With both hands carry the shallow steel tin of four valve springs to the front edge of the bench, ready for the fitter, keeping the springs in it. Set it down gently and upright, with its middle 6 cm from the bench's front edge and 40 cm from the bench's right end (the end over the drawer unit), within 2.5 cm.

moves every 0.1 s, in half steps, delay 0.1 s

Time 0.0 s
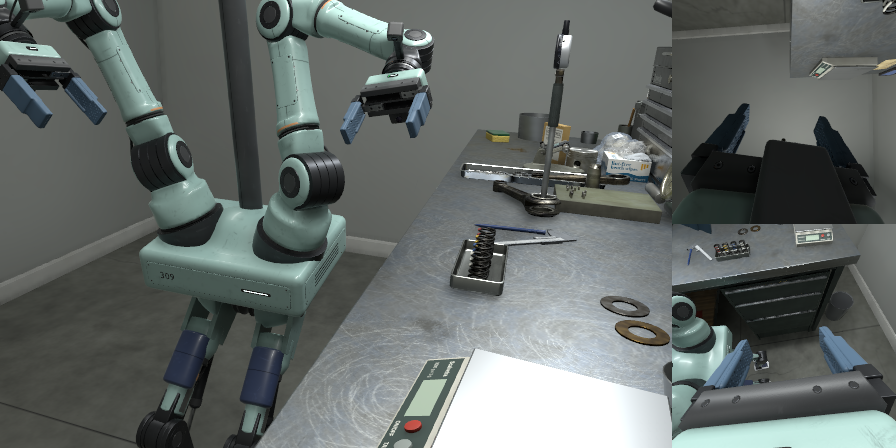C518 R409532461570565469465492406094e381492553 L519533461470548417588480457094e477493552

hold
R508502499500498500500 L504502500502500498500
R522506494500496498500 L508504499506498498500
R547514487500492496500 L518506499512496495500
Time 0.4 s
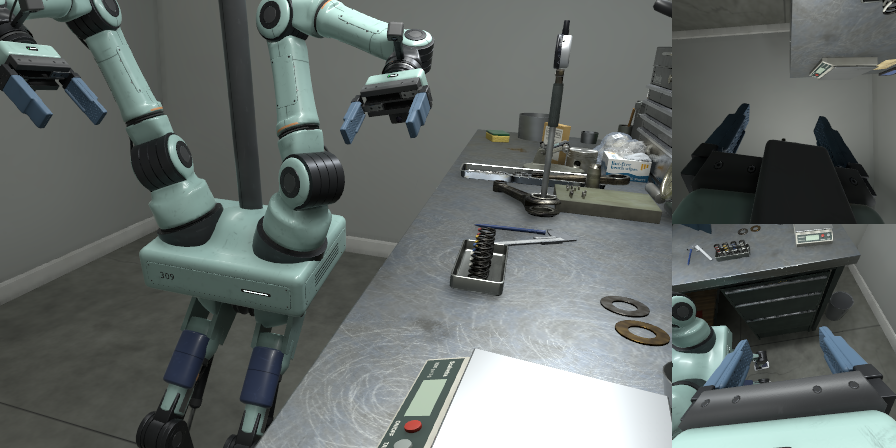C518 R409532461570565469465492406094e381492553 L519533461470548417588480457094e477492552

R572522479502488494500 L526510498519494493500
R600530473503482492500 L536516498525492490500
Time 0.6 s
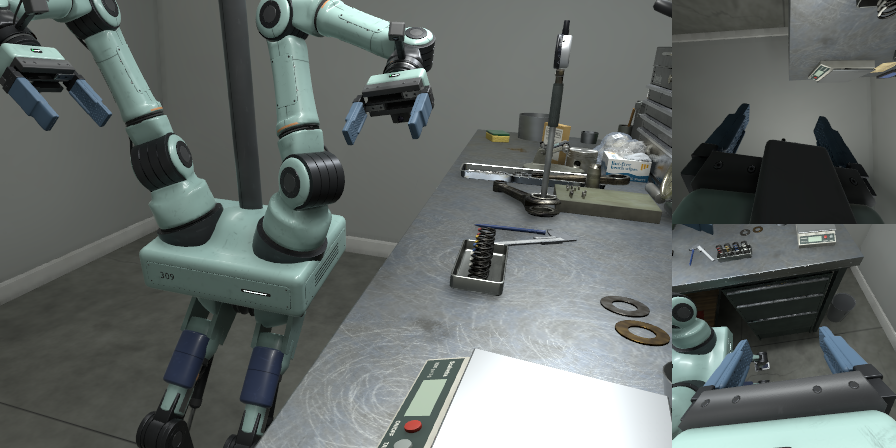C518 R412533460571564471467493406094e381492551 L521534461472551419588480457094e477492551

R624536468503478490500 L546520497533490488500
R641540468503474490500 L556526498539488485500
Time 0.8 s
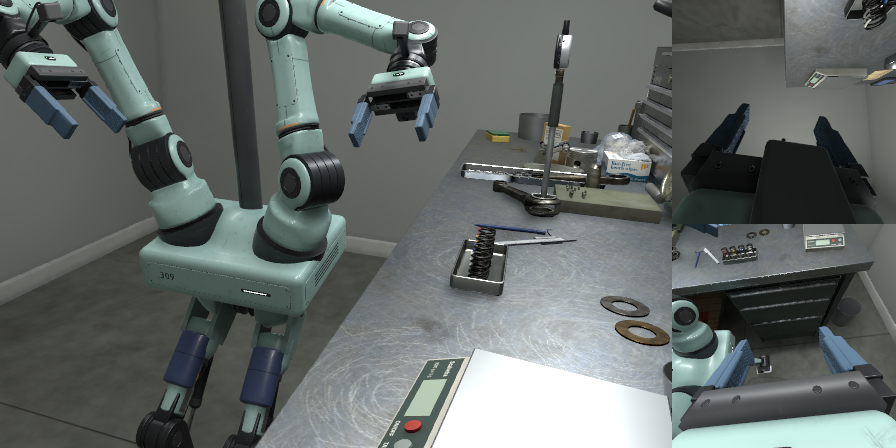C518 R420536457573563475472494404094e381493547 L524535461475557422588481458094e477491548

R647544468503474488500 L566530499547486481500
R647544468503474488500 L574534499552486479500
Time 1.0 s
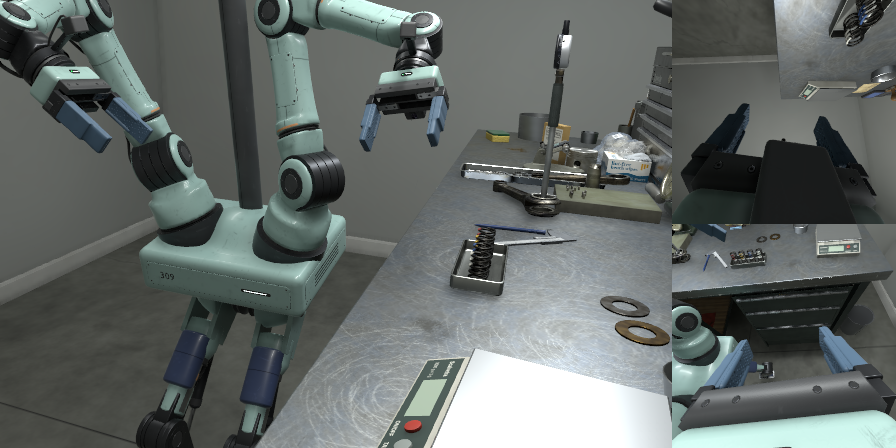C518 R433539454577561481479496402094e381493539 L528537460480567428589482458094e477490542

R648546470503474488500 L578536499556484478500
R648546472501474488500 L580540501558482478500
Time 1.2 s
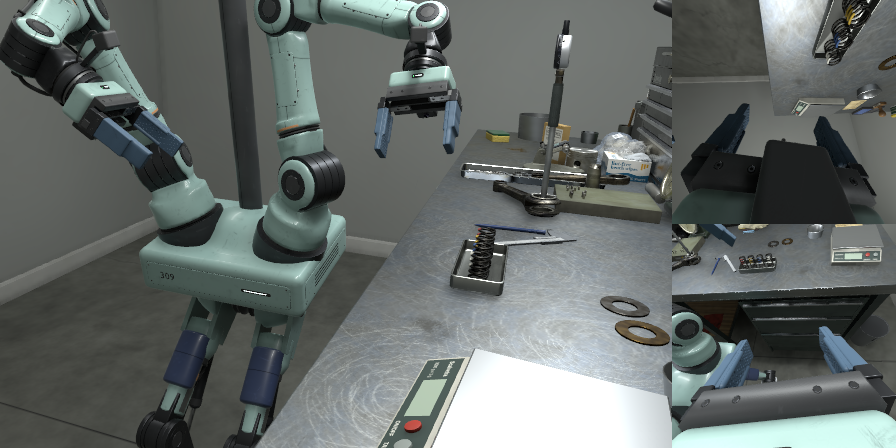C518 R446543452581558489488498401094e383495530 L535540460488579439590483459094e478488535

R648546476501474488500 L578542503558482476500
R648546478503474488500 L576542503558482476500
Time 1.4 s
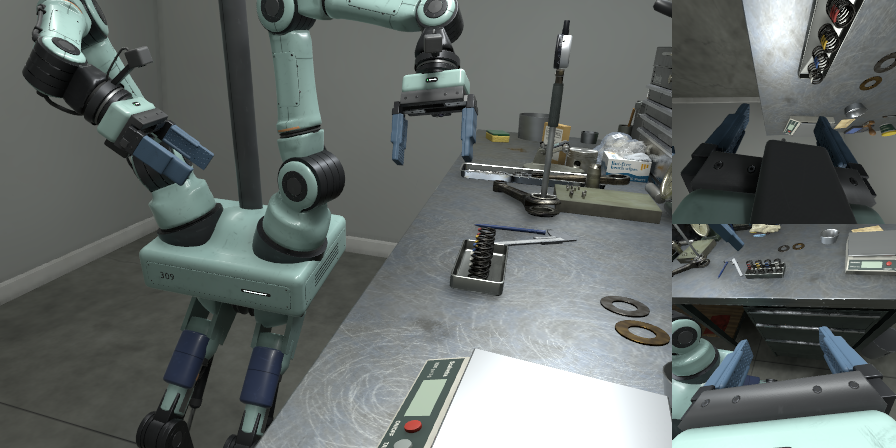C518 R459548449583555496496499400094e386498520 L542543460496589454591484461094e481487527

R650546480503474488500 L574544505558484476500
R650548482503474488500 L570544505556484478500
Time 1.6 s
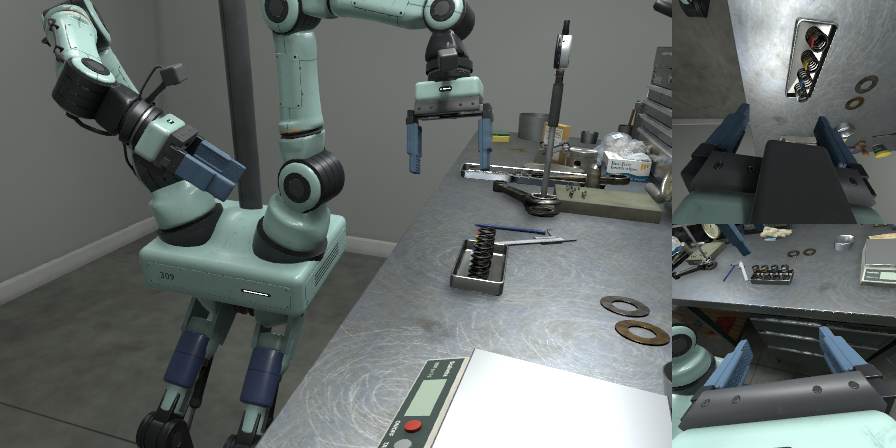C518 R473552447585552503504499400094e391502510 L549547461505596471592484463094e484487520

R647550484503474488500 L566546505554484478500
R647550488503474488500 L558544506550486479500
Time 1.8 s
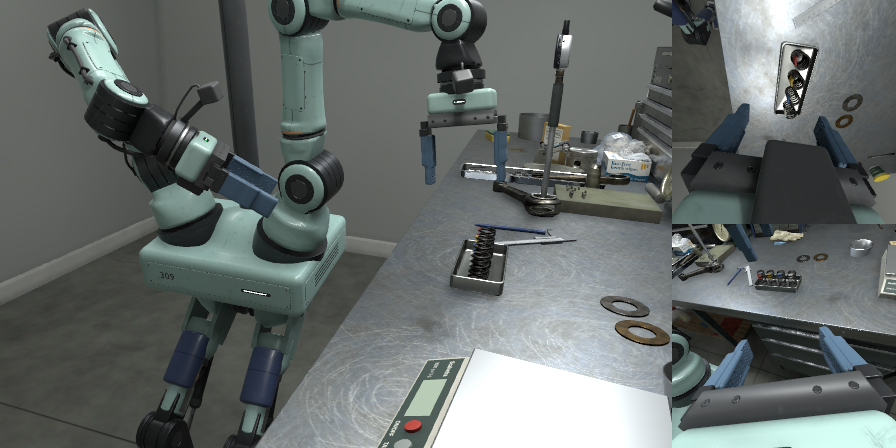C518 R486556445586549511513500401094e398508501 L555551461513599489592484465094e488488513

R647550492501474488500 L550540505545486481500
R646550498501476488500 L540536503531490486500
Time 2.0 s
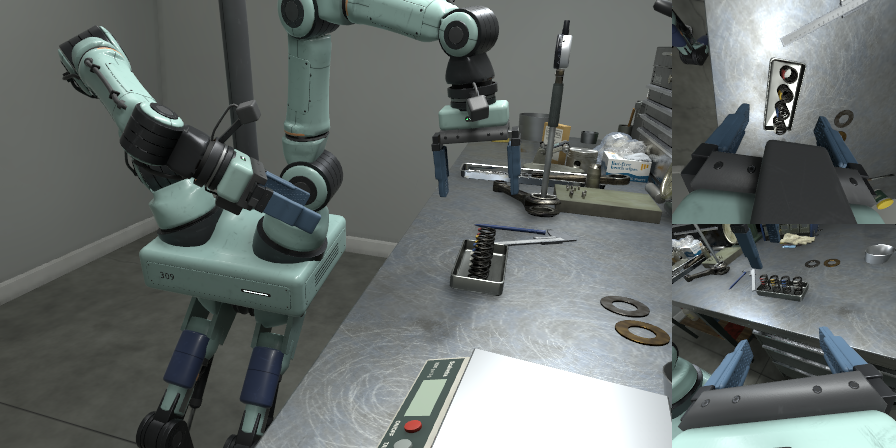C518 R499561444587546519521501402094e407515492 L561555461520598506593483467094e493489507

R644552502501476488500 L534532500
R630550507503484490500 L524526500
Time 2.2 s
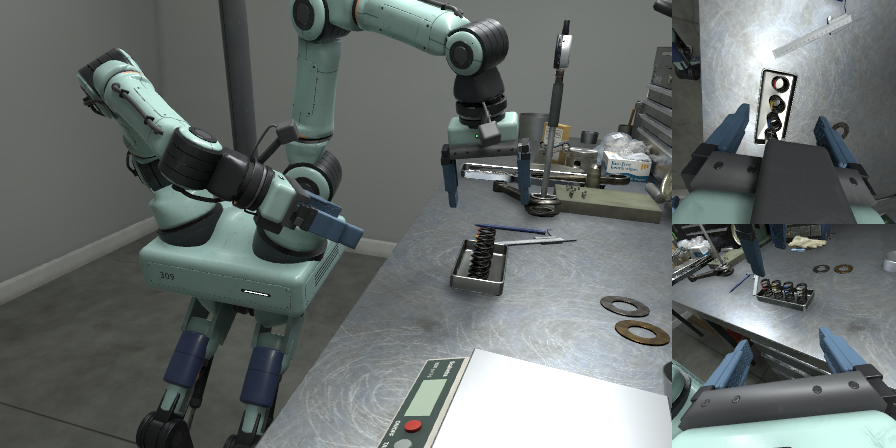C518 R509564444587544525527501404094e417524486 L564558462523596516593483468094e498490503

R612544510 L518520499
R583532512500498498500 L510512499502500500500
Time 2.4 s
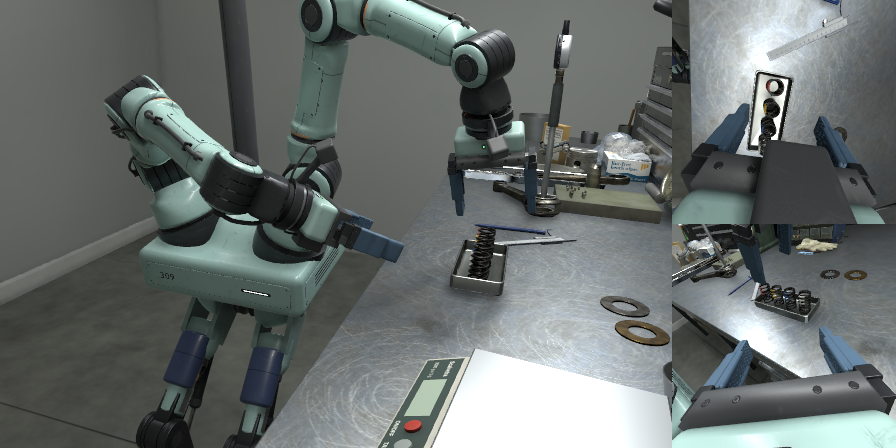C518 R525570444586540533536500407094e428533482 L567561462525595520593482468094e501490502

R557522510
R532514506
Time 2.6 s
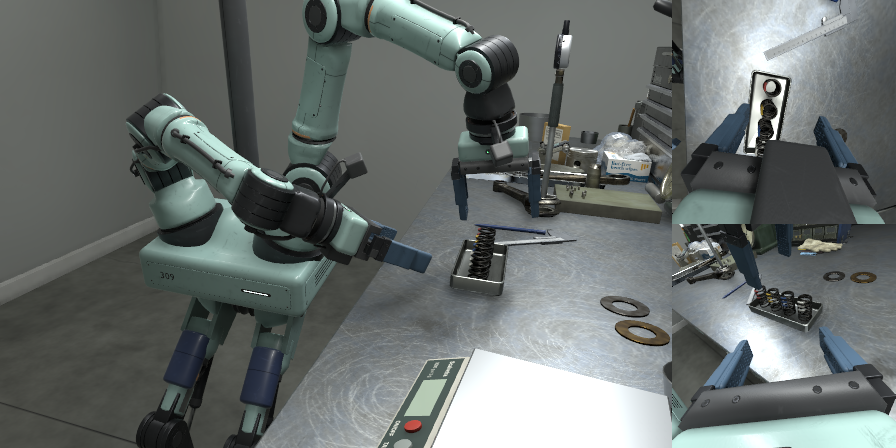C518 R534573446586539534536500407094e435539482 L569563462525595520593482468094e503491502

hold
hold
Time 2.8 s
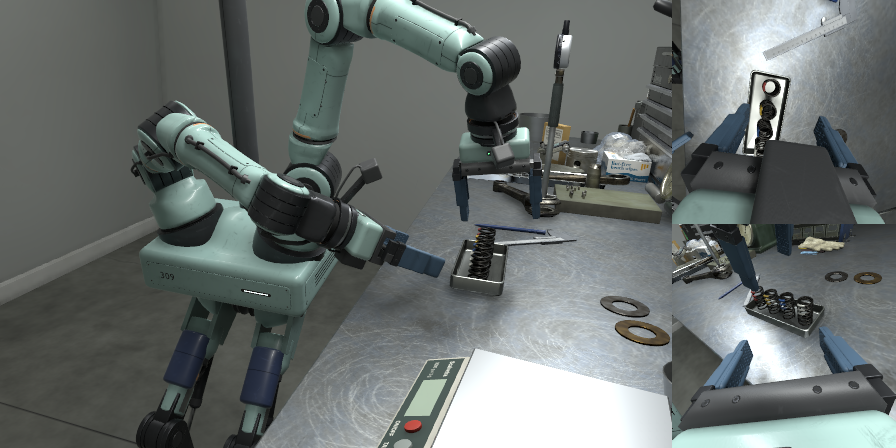C518 R537574446586539534537500407094e439541482 L569563461525595521593482468094e503491502

R500500500
hold
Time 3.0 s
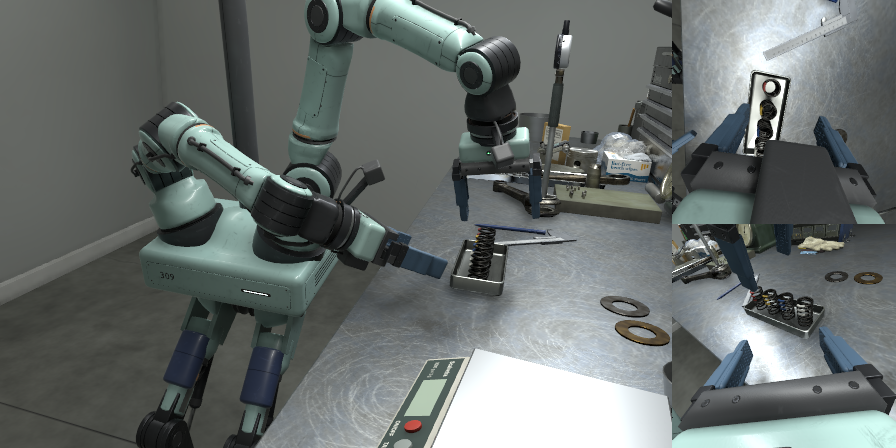C518 R538575446586539533536500407094e439541483 L569563461525595521593482468094e503491502

hold
L498506504500500502500
L497516510504500504500
L495534520509500511500
